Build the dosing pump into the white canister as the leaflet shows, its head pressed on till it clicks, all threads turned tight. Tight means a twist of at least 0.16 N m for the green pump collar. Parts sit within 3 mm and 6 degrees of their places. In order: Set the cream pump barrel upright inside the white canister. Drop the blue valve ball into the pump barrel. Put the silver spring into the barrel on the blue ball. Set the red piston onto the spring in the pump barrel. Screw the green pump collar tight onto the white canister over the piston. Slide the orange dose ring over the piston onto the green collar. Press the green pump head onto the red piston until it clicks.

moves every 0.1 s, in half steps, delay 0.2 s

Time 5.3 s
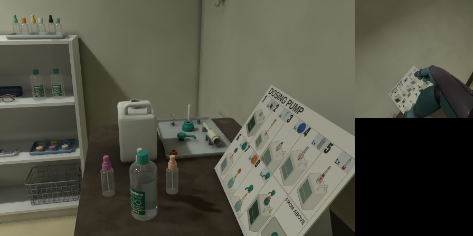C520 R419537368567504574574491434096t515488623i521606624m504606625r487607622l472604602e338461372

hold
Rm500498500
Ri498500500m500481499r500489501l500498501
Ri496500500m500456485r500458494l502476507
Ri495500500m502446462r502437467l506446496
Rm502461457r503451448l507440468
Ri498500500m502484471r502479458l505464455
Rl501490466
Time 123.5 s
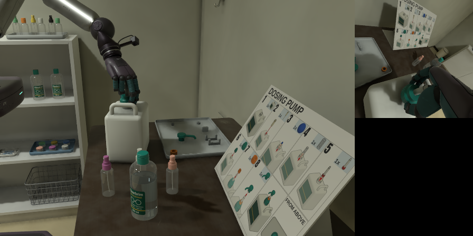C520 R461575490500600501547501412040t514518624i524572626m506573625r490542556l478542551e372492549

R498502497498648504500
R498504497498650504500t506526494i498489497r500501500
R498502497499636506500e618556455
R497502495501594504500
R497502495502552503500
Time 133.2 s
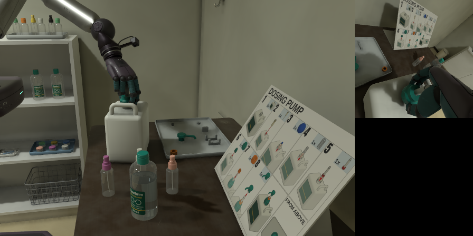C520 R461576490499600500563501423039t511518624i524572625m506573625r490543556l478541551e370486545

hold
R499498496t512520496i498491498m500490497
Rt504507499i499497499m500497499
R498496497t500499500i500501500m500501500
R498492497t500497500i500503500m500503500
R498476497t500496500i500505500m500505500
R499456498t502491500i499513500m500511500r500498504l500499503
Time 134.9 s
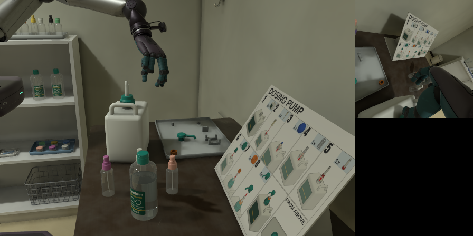C520 R486562492484598486568500426061t515509624i524585625m506585625r490541565l478539559e389495543

R573620495480488520500
R557628491480490520500
R541632488480490520500
R525632487480490517500
R511622485485490513500e531598492
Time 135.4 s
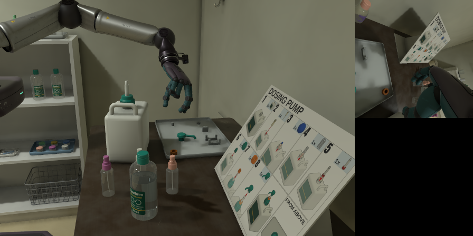C520 R500586491472591470573500432061t515509624i524585625m506585625r490540566l479539560e408517539

R501606484490492507500
R497586485495494503500
R495566486
R495542489500496500500
hold
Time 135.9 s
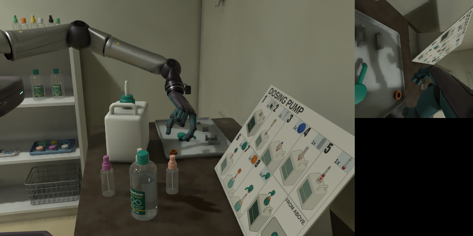C520 R501606488468587462577500436061t515509624i524585625m506585625r490540566l479539560e412532538

hold
hold
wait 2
Rt500498501i499503501m500495498
Rt500492501i497510501m499478489
Rt500485500i494515500m499465472
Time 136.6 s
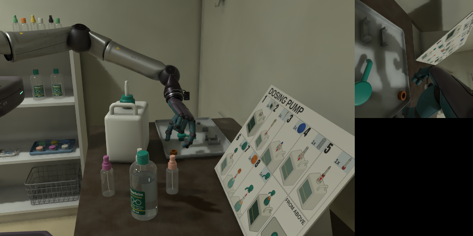C520 R501609488468587461577500437061t515509624i524585625m506585625r490540566l479539560e412533538

Rt500483498i494513499m500468458
Rt500488498i495510498m501482467
Rm501495483
Rm501498493
Rm500500495
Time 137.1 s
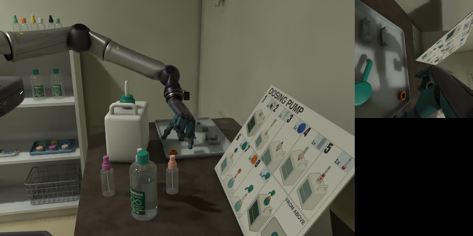C520 R501609488468587461577500437070t515489623i516604624m506544581r490540566l479539560e412533538

Rt500505501i499495501
Rt500511501i499488501
Rt500515501i500488500
Rt500513500
Rt500512500i500491499
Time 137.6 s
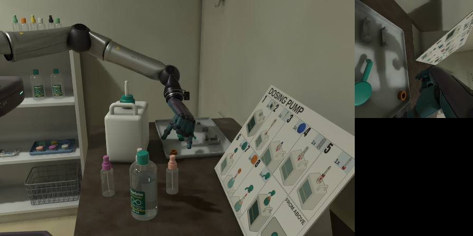C520 R501609488468587461577500437057t515496624i515594626m506544575r490540566l479539560e412533538

Rt500513500i500487500
Rt500512500i500487500
Rt500511500i500488500
Rt500509500i500495500
Rt500507500i500496500
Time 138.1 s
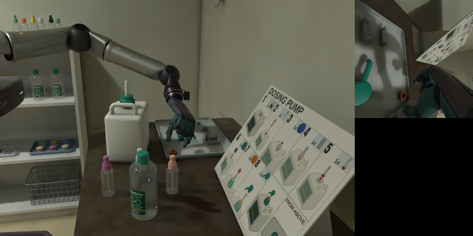C520 R501609488468587461577500437029t515516624i515576625m506544575r490540566l479539560e412533538

Rt500502500i500496500
Rt500501500i500497500
Rt501509498i501490498m500500498r500500499l500500499
Rt500504499i500496499m500500499r501500500l500499500
Rt501510498i501491498m500500498r500500498l500500498
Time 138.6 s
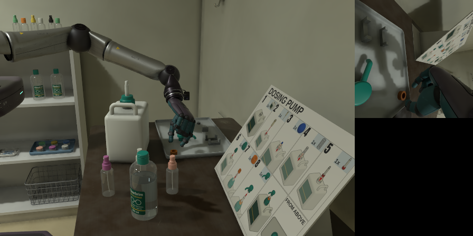C520 R501609488468587461577500437018t515524624i515570625m506544574r490540566l479539560e412533538

R497502500500504500500t500496501i499504501m500500501r500500501l500500501
R496506498500508500500
R497510495
R497512495
R495512496
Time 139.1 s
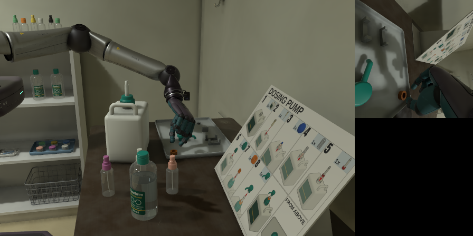C520 R501610488468587462576500435014t515526624i515568625m506543574r490540566l478539560e413534538

R495512496
R495510496
R495510496
R495510496
R495512496
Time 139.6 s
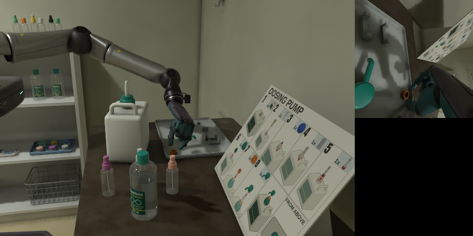C520 R500612487467587462575500434016t515525624i515568625m506543574r490540566l478539560e413536537

R495512496
R495512496
R495512496
R495512496
R497512495
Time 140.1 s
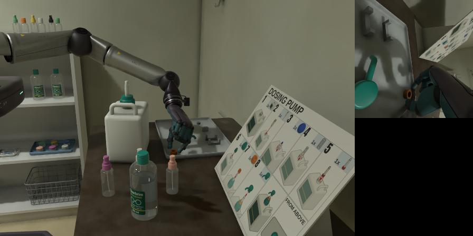C520 R500615487467587462575500434016t515525624i515568625m506543574r490540566l478539560e413537538

R498510497
R498510497
R499510498
hold
R499498498
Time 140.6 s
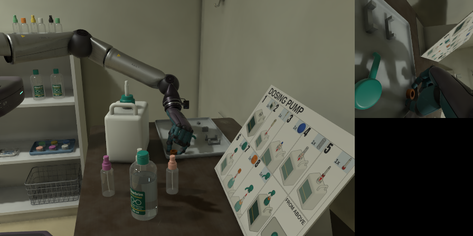C520 R499617487467587462575500434016t515525624i515568625m506543574r490540566l478539560e413538537

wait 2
Ri500501501
Rt501499500
hold
R496500498t500504499i500497499l500500499
Rt500509498i501492498m500500498r500500498l500500498
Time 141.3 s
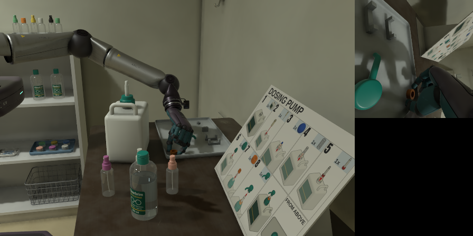C520 R500617487467587462575500434016t515524624i515568626m506543574r490540566l478539560e413538537

R496502498t501513498i502487497m500500497r500500497l501500497
R497502500t501511498i502489497m500500497r500500497
R497504500t500503500i500496499m500500497r500500497l501501497
Rt500501500i500498500m500500497r500500497
R499498498m500500497r500500497l500500498
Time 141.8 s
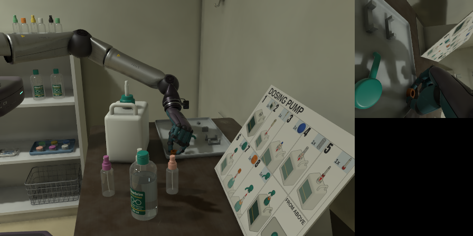C520 R499617487467587462575500434008t515531624i516564625m506543570r490540563l479539556e413538537

Rm500500497r500501498l500501498
Rt501504499i500496499l500501499
hold
hold
hold
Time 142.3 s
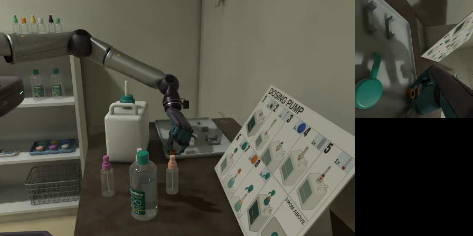C520 R499617487467587462575500434009t515530624i515564625m506544566r490541560l479541554e413538537

Rt501505499i501495499m500501501
Rt501506499i501494499m500501500r499501499l500500499
R497486500m500501499r499501498
R497466500500498500500t501507498i501493498m500500498l500501498
R490434500500494500500t500507498i501492498m500500498r500501498
R483404500500488500500
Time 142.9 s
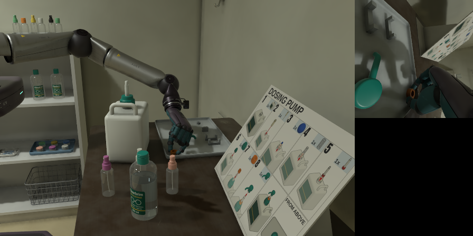C520 R499616487467587462575500434009t516531624i515564625m506544566r490542558l478541553e412536538

R471380501500484500500
R461368504500482500500
R452364505500480500500
R445364505500480500500e425396526
R440368506500480500500e418396519
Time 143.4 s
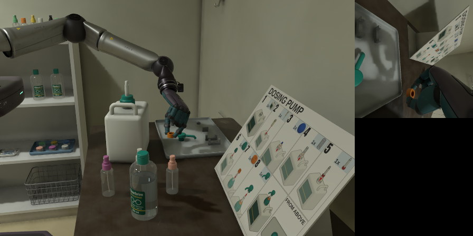C520 R495596487471587460581500441008t515531624i515564625m506544564r490542557l478542552e403518543

R435368505500480500500e413396513
R430372506500480500500
R426372506500480500500
R419378507498480501500t500508498i501492498
R414386507498480501500t500510498i501490497m500501499r500501499
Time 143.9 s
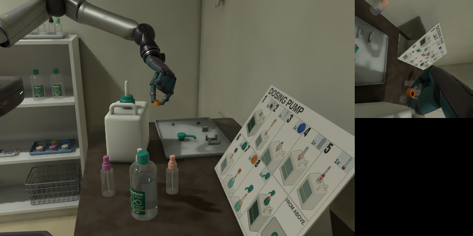C520 R483569489477587456588500453008t515531624i515564625m506544564r490542557l478542552e385496546

R411408507498482501500t501511497i502488497l500500499
R411440507501484502500t501513496i502487496
R425478505501488502500t501514495i502485495
R448510503501492502500t502516495i503483494
R471524501498496501500t501510497i502489496m500500499
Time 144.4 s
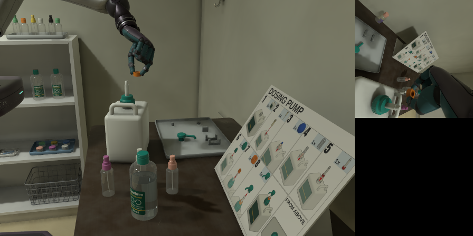C520 R466550491483587454594500465008t515531624i515563625m506545563r490543556l478542551e364480543

R487520499t501506499i501493498
hold
Rm500500501
hold
hold
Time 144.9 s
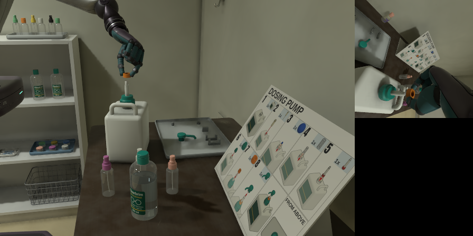C520 R462554491484587453595500468009t515530624i515563625m507545562r490543556l478542551e361481543

R497500500
R496502498
R496504498
R496506498
R496508498
R498510497
R498510497
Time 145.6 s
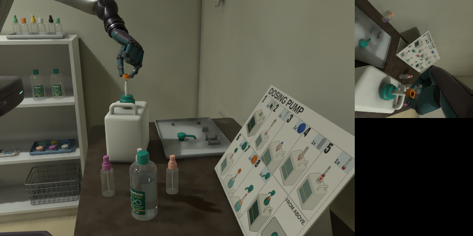C520 R461554491484587453595500468009t515530624i515563625m507545563r490543556l478542551e361481544

R499510498
R499510498
R499510498
R498508497
R498508497
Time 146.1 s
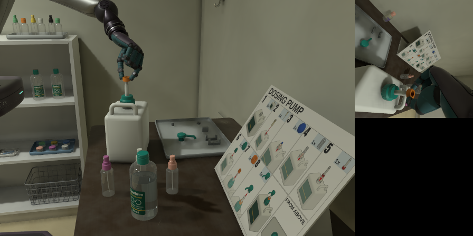C520 R461557491484587452595500468009t515530624i515563625m507545563r490543556l478542551e362482545

R499508498
hold
R499502498
hold
hold
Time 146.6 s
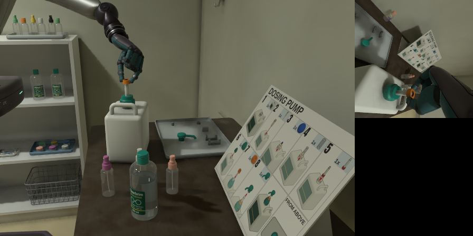C520 R461558491484587453595500468009t515530624i515563625m507545563r490543556l478542551e363483545

R498500497
Rt500508498i501493499l501500501
hold
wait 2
R496500498
hold
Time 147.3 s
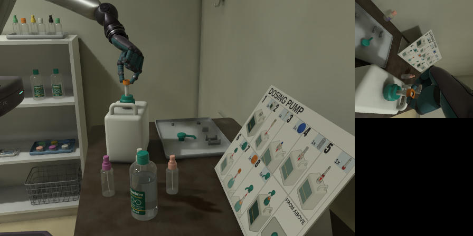C520 R461559491484587453595500468009t515531624i515564626m507545563r490543556l478542552e363483545

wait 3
R498500497
R498502497
R498506497
R498508497
R499512498
R499512498
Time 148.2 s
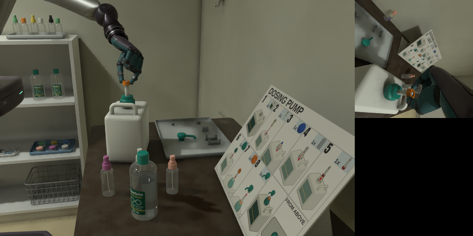C520 R461559491484587453595500468009t515531624i515564626m507545563r490543556l478542552e363483545

R499512498
R498512497
R498512497
R498512497
R498512497
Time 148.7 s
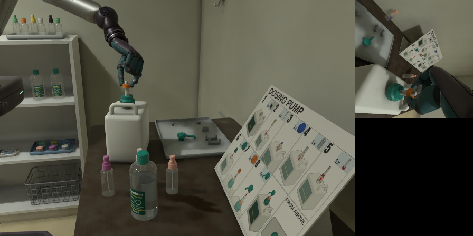C520 R461562491484587452595500468009t515531624i515564626m507545563r490543556l478542552e364484546

R499512498
R499512498
R499512498
R498512497
R498512497
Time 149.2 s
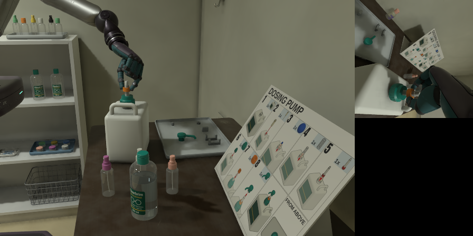C520 R461565491484587453595500468009t515531624i515564626m507545563r490543556l478542552e364485547

R498514497
R499514498
R499512498
R497512500
hold
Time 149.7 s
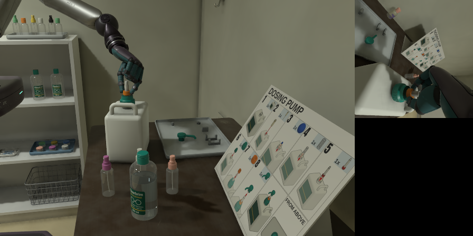C520 R461568491484586452595500468009t515531624i515564626m507545563r490543556l478542552e365486547

hold
R499498498t501509498i502490497
hold
Rl500500499
Rm500500499
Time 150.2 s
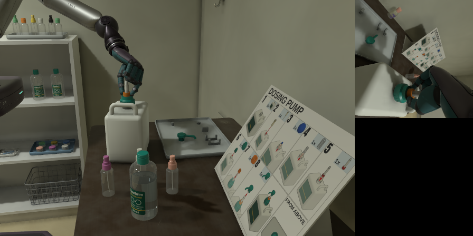C520 R461568491484587452595500468008t514531624i515564626m507545563r490543556l478542552e366487547

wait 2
Rt501506498i501494498
R497498500t500501500i500499500
R497496500t500498500i500502500m500500501
R497492500t500496500i500504500
R501480504t500492500i500507500m500499502r500499501l500499501
R507464513502502499500t501487500i500512500m500499505r500500503
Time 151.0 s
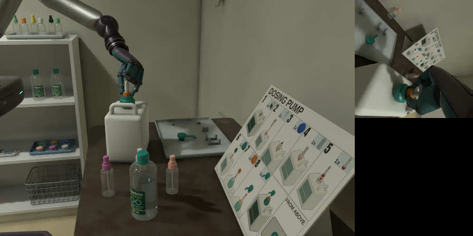C520 R461568491484587453595500468011t514529624i516565626m507545563r490543556l478542551e365487547

R525452529506510498500m500498507r500499504l500499504
R546452541509522496500m500499507r500499503
R570472546515532494500t500498500i499501500m500500506r500498506l501499506
R584500545519538492500
R589526542520540490500r500498503l501499504
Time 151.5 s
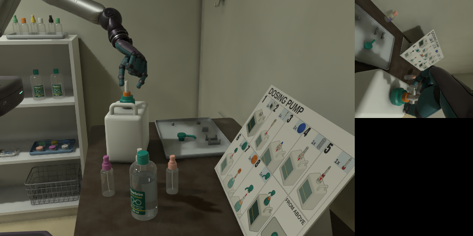C520 R466561496482588457592500461029t515516624i516578626m507543571r490542560l478540555e368487547

R590542539521540488500r500500502
R587554536521540485500
R583562534521540485500r500500501
R578570530520542483500
R573576526520542483500
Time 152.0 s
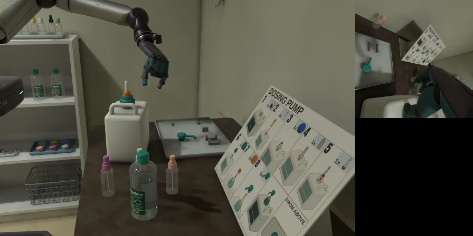C520 R484567506480594474578500437030t515516624i515577626m507544574r490540566l479539560e387500547

R566582524519542482500
R560588521516540481500e562588487
R551594520515540480500
R543598516514540478500
R531598509512538479500
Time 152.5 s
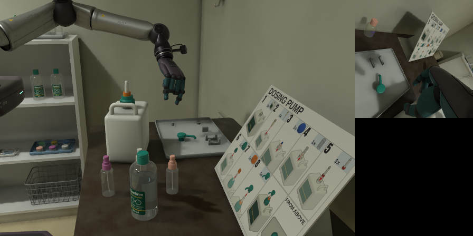C520 R499584512487599491557500418030t515516624i515577626m507544574r490540566l479539560e401516545

R522592506510534480500
R512578503507526485500
R506560501505516489500
R502538499
R500518500502504496500
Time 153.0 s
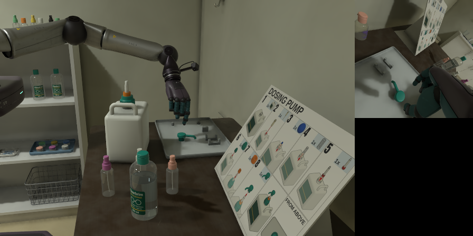C520 R505602515498600499536500407030t515516624i515577626m507544574r490540566l479539560e407529543

R499506498502502499500
hold
hold
hold
R499510498
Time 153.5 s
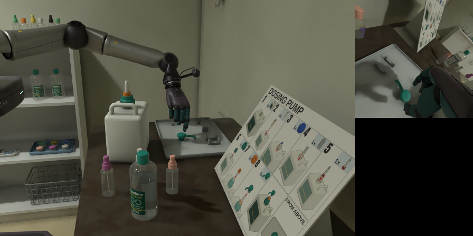C520 R505606515500600500533500406030t515516624i515577626m507544574r490540566l479539560e407531543

R498522497
R498534497500502500500
R498536497
R499534498
R498530497
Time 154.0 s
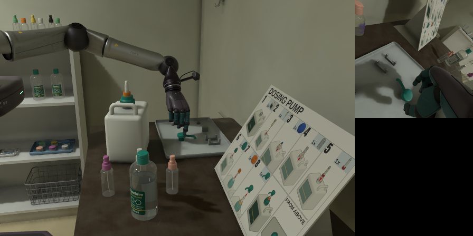C520 R505610515500600500533500406030t515516624i515577626m507544574r490540566l479539560e408534542

R498520497500500500500
hold
R499504498
hold
hold
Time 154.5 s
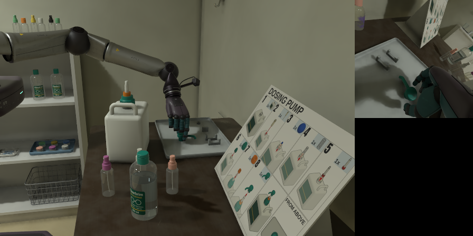C520 R505614515500600500533500405030t515516624i515577626m507544574r490540566l479539560e409536542

hold
Rt500505500i500494500
hold
Rt500505500i500494500
Rt500504500i500494500
Rt500504500i500494500
